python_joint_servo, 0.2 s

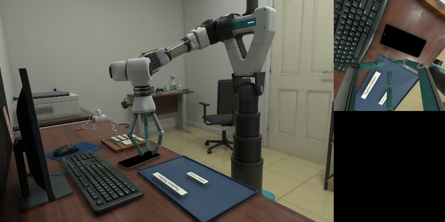R joints 64 26 -72 71 -114 88 49, 585 -79 73, -2 0 -100, -99 12 2, 34, tips 0 -23 199, 20 12 199, -20 12 199. Torso joints 412. Base. Camera 1015 524 355, -65 -74 -18, -74 67 -5
arm.servo_j([1.113, 0.447, -1.258, 1.234, -1.987, 1.533, 0.855])
arm.gripper.move(0.034)
arm.move_thumb(0.000, -0.023, 0.199)
arm.move_index(0.020, 0.012, 0.199)
arm.move_middle(-0.020, 0.012, 0.199)
torso.move(0.412)
base.move(0.000, 0.000, 0.000)

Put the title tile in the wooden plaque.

arm.servo_j([1.138, 0.287, -1.273, 1.106, -2.021, 1.528, 0.897])
arm.move_middle(-0.019, 0.012, 0.199)
